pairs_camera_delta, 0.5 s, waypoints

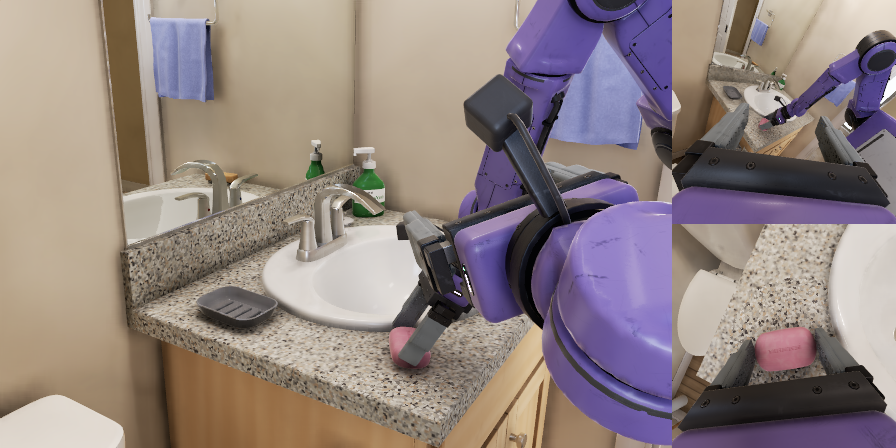R 102 162 919, -52 81 27, 0 -32 95, 83. L 107 -11 454, -9 -23 97, 94 -34 1, 94. Camera 477, 1 -95 -32

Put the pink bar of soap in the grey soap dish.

R: position x=-19 y=-42 z=-5 rotation rx=+0.1 ry=-4.3 rz=-1.5 grip=-10 | L: position x=+0 y=+0 z=+0
